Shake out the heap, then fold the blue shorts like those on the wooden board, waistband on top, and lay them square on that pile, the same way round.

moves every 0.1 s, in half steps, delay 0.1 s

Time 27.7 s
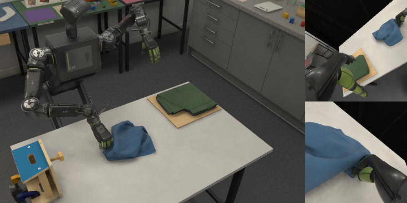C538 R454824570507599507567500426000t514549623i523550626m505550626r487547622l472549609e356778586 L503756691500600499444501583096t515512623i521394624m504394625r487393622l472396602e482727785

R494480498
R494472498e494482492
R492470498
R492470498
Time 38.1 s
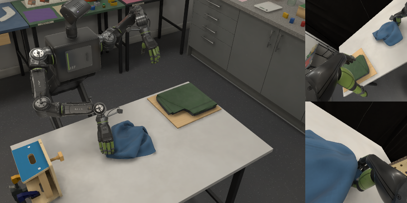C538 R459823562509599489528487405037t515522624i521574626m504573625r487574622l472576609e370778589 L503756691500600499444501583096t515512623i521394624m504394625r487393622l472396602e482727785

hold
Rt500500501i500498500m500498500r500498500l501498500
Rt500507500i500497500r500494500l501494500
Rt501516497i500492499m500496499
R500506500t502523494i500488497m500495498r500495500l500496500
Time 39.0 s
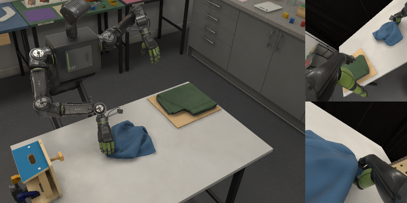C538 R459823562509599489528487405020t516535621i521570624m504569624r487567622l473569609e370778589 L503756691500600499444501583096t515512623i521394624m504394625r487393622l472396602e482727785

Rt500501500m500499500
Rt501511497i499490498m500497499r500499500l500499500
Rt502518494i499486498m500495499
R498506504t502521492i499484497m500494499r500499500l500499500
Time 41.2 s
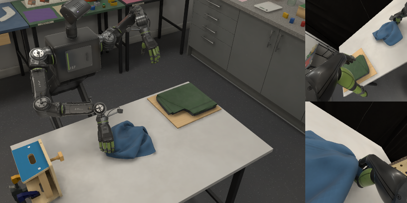C538 R459823563509599489528487405009t516541622i521565626m504563625r487558622l472559609e370778589 L503756691500600499444501583096t515512623i521394624m504394625r487393622l472396602e482727785

Rt502521490m500491497
Rt502522490
R496500500
R494482500500498502500
R492462500500496500500r500499499l500499500e492478488
R492450498500496500500i500481494m501491497e490472486
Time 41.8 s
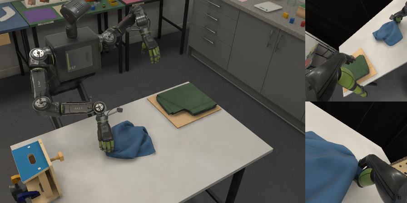C538 R459822563509599489529487405008t516541622i520565626m504562625r487558622l472559609e369778589 L503756691500600499444501583096t515512623i521394624m504394625r487393622l472396602e482727785

R490446500498496500500r500499500e490474488
R492442502498494498500
R492442502498494498500t502523489i500480493r500499500l500499500
R492442504498496500500m500491497
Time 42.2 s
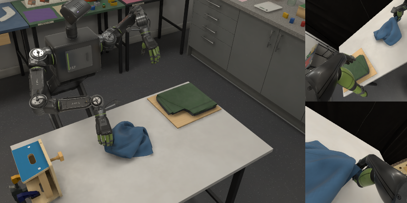C538 R457809563510599488533485407007t516540622i520564626m504561625r487557622l472558609e367772586 L503756691500600499444501583096t515512623i521394624m504394625r487393622l472396602e482727785

R494438506498496500500
R494436506494494498500r500499500
R494434508492492496500t502524489e490470490
R492432510492492496500e490466490
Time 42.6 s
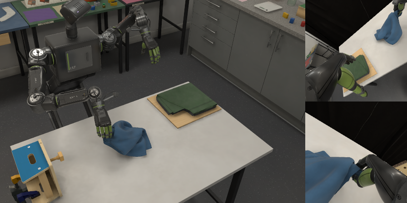C538 R457798564511598485536483408007t517540622i521564626m504560625r487556621l472558609e366767584 L503756691500600499444501583096t515512623i521394624m504394625r487393622l472396602e482727785

R492428510492492496500
R494426512492492496500i499480493l501499500
R494426512492494496500
R494422512490494496500r500499500
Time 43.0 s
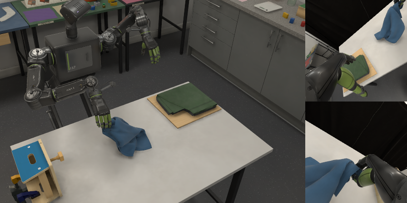C538 R456781566514597479541475412007t517541622i521564626m504560625r487555622l472557609e364760583 L503756691500600499444501583096t515512623i521394624m504394625r487393622l472396602e482727785

R494422514490492496500m501491496
R495422516492492496500e498456496
R492420514492492498500e502454498
R494420514492492498500e504464500
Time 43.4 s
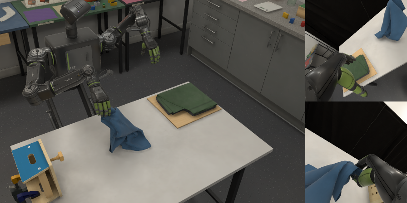C538 R455764569518595473545468417006t518540622i522563626m504559625r487554621l473557609e364752582 L503756691500600499444501583096t515512623i521394624m504394625r487393622l472396602e482728785

R495420516492492496500e506464502
R495420516492494496500e504462502
R494420514492492496500t501525488e500462502
R494422514492492496500e502460504
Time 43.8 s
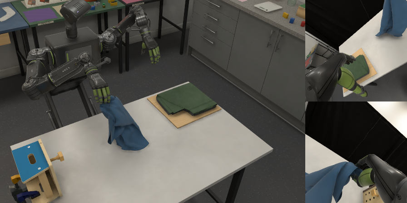C538 R454747572521592468549462422006t518540622i522563626m504559625r487554621l473557609e365744582 L503756691500600499444501583096t515512623i521394624m504394625r487393622l472396602e482727785

R494422514490494494500e500462504
R494424514490494492500e502464506
R492426514492494492500e500466506
R492424514492494492500
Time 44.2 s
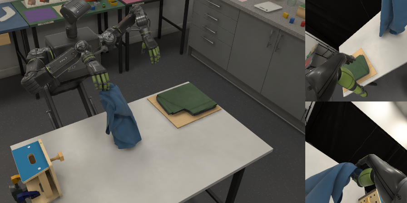C538 R454731575526589463551455427006t518540622i522563626m504559625r487554621l473557609e365736583 L503756691500600499444501583096t515512623i521394624m504394625r487393622l472396602e482727785

R492424512492494492500
R494426512492494490500
R494426512492494490500
R494424514492494492500
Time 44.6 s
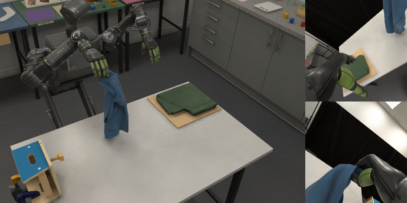C538 R454714578533585459552447433006t518540622i522563626m504559625r487554622l473557609e366728585 L503756691500600499444501583096t515512623i521394624m504394625r487393622l472396602e482727785

R494424514490494492500i498480493
R492424514490494490500e498464512
R492426512492496490500e498464514
R492426512492496492500i500480492l500499500e502468514
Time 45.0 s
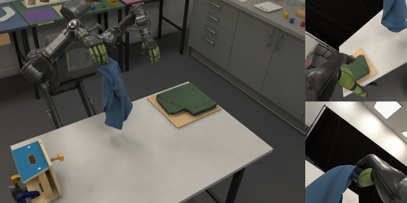C538 R453698581539580454551440439006t517540623i520563626m504559624r487554621l473557609e366721587 L503756691500600499444501583096t515512623i521394624m504394625r487393622l472396602e482727785

R494426514492494492500e503466516
R494426514490494490500
R494426512490494490500
R494424512492494492500
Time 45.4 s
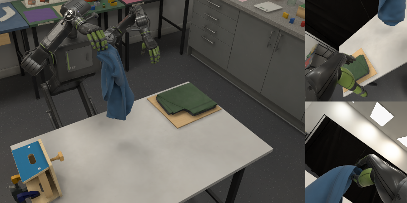C538 R453682583546574451550433445006t517540623i521562626m504559625r487554621l473556609e367713591 L503756691500600499444501583096t515512623i521394624m504394625r487393622l472396602e482727785

R494438512494496492500m500491497
R494470506
hold
hold
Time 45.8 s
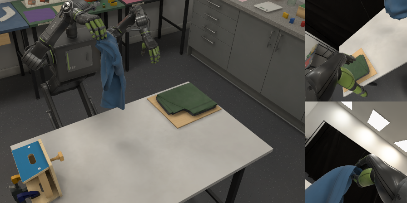C538 R452672586549571449549429449006t517540623i522562626m504560625r487554621l473556609e368708594 L503756691500600499444501583096t515512623i521394624m504394625r487393622l472396602e482727785

R498498498r500499500
hold
hold
hold
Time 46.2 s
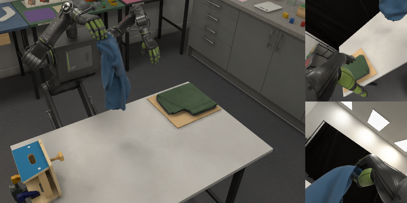C538 R453672585549571449549429449006t517540623i522562626m504559625r487554622l473556609e368708594 L503756691500600499444501583096t515512623i521394624m504394625r487393622l472396602e482727785

hold
hold
hold
hold
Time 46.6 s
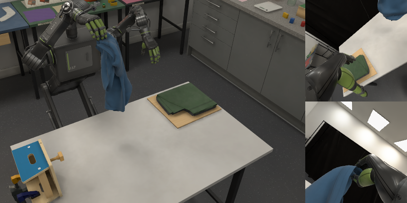C538 R453672585549571449549429449006t517540623i522562626m504559625r487553622l473556609e368708594 L503756691500600499444501583096t515512623i521394624m504394625r487393622l472396602e482727785

hold
hold
hold
hold
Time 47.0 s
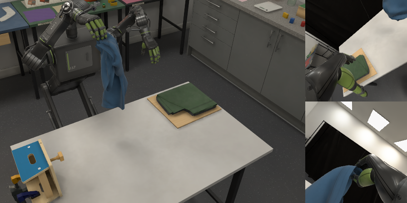C538 R453672585549571449549429449006t517540623i522562626m504559625r487553622l473556609e368708594 L503756691500600499444501583096t515512623i521394624m504394625r487393622l472396602e482727785

hold
hold
hold
hold
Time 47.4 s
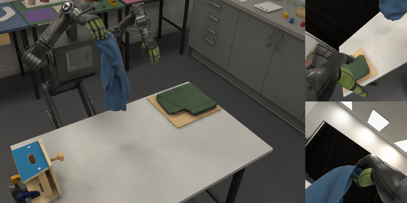C538 R453672585549571449549429449006t517540623i522562626m504559625r487553622l473556609e368708594 L503756691500600499444501583096t515512623i521394624m504394625r487393622l472396602e482727785

hold
hold
hold
hold
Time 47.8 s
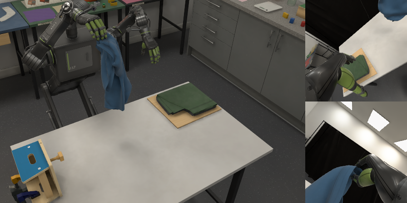C538 R453672585549571449549429449006t517540623i522562626m504559625r487553622l473556609e368708594 L503756691500600499444501583096t515512623i521394624m504394625r487393622l472396602e482727785

hold
hold
hold
hold
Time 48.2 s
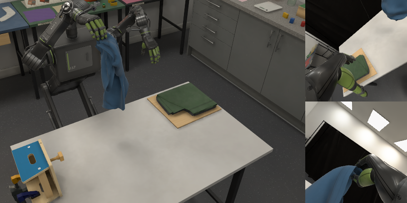C538 R453672585549571449549429449006t517540623i522562626m504559625r487553622l473556609e368708594 L503756691500600499444501583096t515512623i521394624m504394625r487393622l472396602e482727785

hold
hold
hold
hold
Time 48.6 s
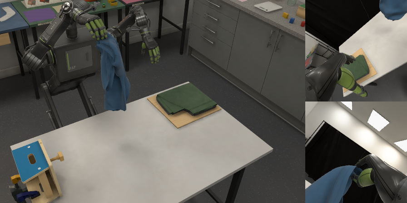C538 R453672585549571449549429449006t517540623i522562626m504559625r487553622l473556609e368708594 L503756691500600499444501583096t515512623i521394624m504394625r487393622l472396602e482727785

hold
hold
hold
hold
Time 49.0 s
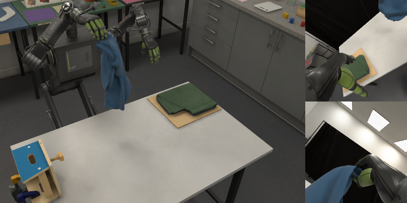C538 R453672585549571449549429449006t517540623i522562626m504559625r487553622l473556609e368708594 L503756691500600499444501583096t515512623i521394624m504394625r487393622l472396602e482727785

hold
hold
hold
hold
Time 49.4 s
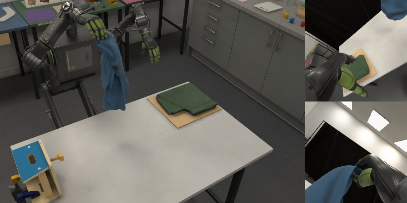C538 R453672585549571449549429449006t517540623i522562626m504559625r487553622l473556609e368708594 L503756691500600499444501583096t515512623i521394624m504394625r487393622l472396602e482727785

hold
hold
hold
hold
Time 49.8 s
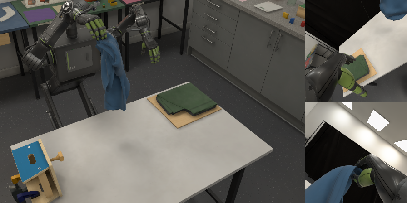C538 R453672585549571449549429449006t517540623i522562626m504559625r487553622l473556609e368708594 L503756691500600499444501583096t515512623i521394624m504394625r487393622l472396602e482727785

hold
hold
hold
hold
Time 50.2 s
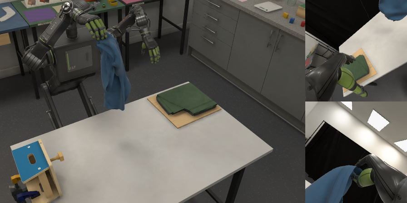C538 R453672585549571449549429449006t517540623i522562626m504559625r487553622l473556609e368708594 L503756691500600499444501583096t515512623i521394624m504394625r487393622l472396602e482727785

hold
hold
hold
hold
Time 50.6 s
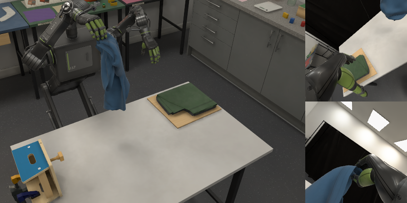C538 R453672585549571449549429449006t517540623i522562626m504559625r487553622l473556609e368708594 L503756691500600499444501583096t515512623i521394624m504394625r487393622l472396602e482727785

hold
hold
hold
hold
hold
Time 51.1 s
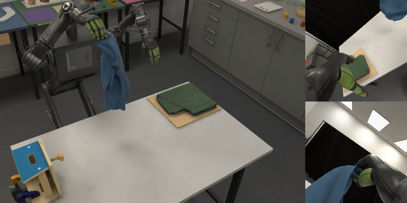C538 R453672585549571449549429449006t517540623i522562626m504559625r487553622l473556609e368708594 L503756691500600499444501583096t515512623i521394624m504394625r487393622l472396602e482727785

hold
hold
hold
hold
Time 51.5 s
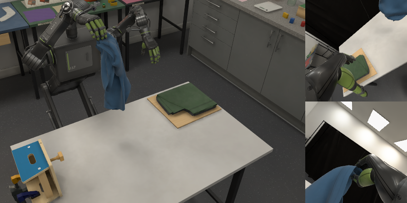C538 R453672585549571449549429449006t517540623i522562626m504559625r487553622l473556609e368708594 L503756691500600499444501583096t515512623i521394624m504394625r487393622l472396602e482727785

hold
hold
hold
hold
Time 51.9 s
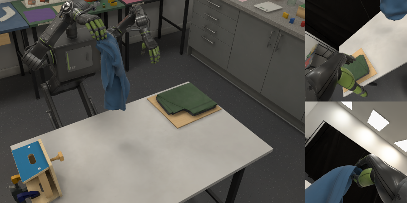C538 R453672585549571449549429449006t517540623i522562626m504559625r487553622l473556609e368708594 L503756691500600499444501583096t515512623i521394624m504394625r487393622l472396602e482727785

hold
hold
hold
hold
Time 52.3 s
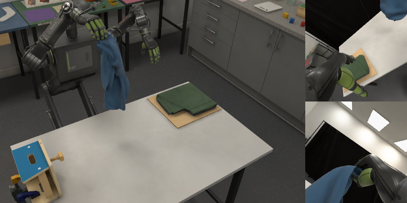C538 R453672585549571449549429449006t517540623i522562626m504559625r487553622l473556609e368708594 L503756691500600499444501583096t515512623i521394624m504394625r487393622l472396602e482727785

hold
hold
hold
hold
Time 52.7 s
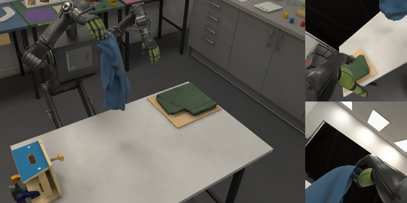C538 R453672585549571449549429449006t517540623i522562626m504559625r487553622l473556609e368708594 L503756691500600499444501583096t515512623i521394624m504394625r487393622l472396602e482727785

hold
R509614484525498523500e501540478
R517692473541498541500e507572464
R502540488506500506500e500518490
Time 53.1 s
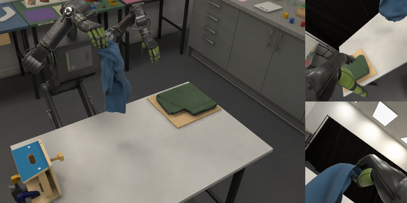C538 R454689584541582459557442442006t517540623i522562626m504559625r487553622l473556609e368712592 L503756691500600499444501583096t515512623i521394624m504394625r487393622l472396602e482727785

R484362514469500469500t502527488e493450522
R488460512494500492500e498484508
R508628494529500529500i498482493e507548480
R504534490506500506500t503526487m500491496l500499500e504514494
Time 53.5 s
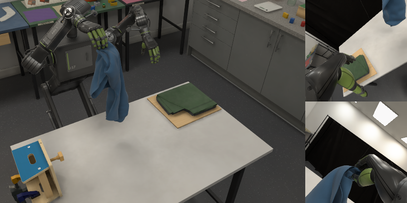C538 R453688584541581458556441442005t516540623i522561626m504559625r487553621l473556609e368712591 L503756691501600499444501583096t515512623i521394624m504394625r487393622l472396602e482727785

R486366508471500471500i499481493r500499500e493452522
R490462508494500492500t504527487e498486506
R508628492529500529500e509548480
R502532492506500506500m501491497e502514494
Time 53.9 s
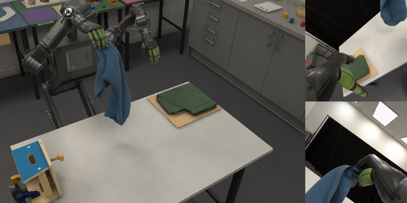C538 R454688584541581458556441442004t515541623i522560626m504558625r487553621l473555609e368712591 L503756691501600499444501583096t515512623i521394624m504394625r487393622l472396602e482727785

R488358514469500467500e495450524
R509410528477500475500l500499500e511468518
R547562521502500504500t504527487i498481492r500499500e532524497
R544588503510500510500
